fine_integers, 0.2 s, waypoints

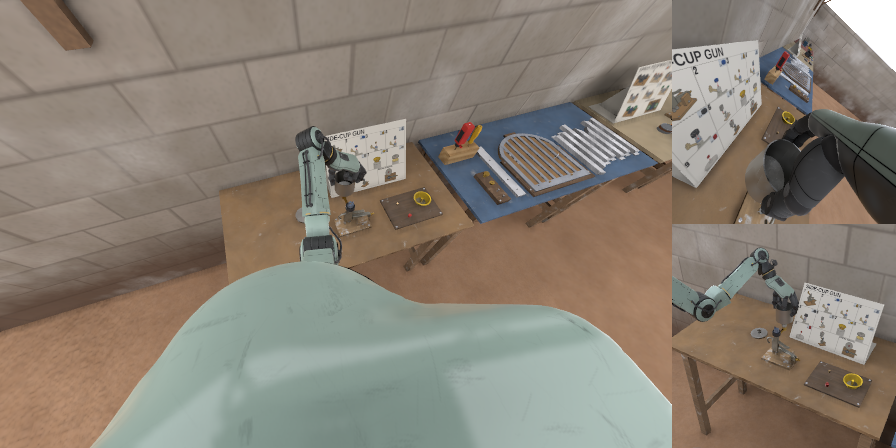R 639 -275 247, 0 0 -100, -13 -99 0, 80, tips 19 5 149, 31 104 150, 8 104 150, -13 52 68. Base. Camera 92 -24 942, 46 -18 -87, -36 -93 0
63914,-27491,24702,31333,-1978,-75,8026,1923,481,14872,3082,10419,15021,819,10416,15005,-1328,5179,6779,0,0,0

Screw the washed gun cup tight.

63925,-27501,24688,31276,2674,-71,8353,1923,281,14872,3082,10719,15021,819,10716,15005,-1327,5188,6781,4,0,2
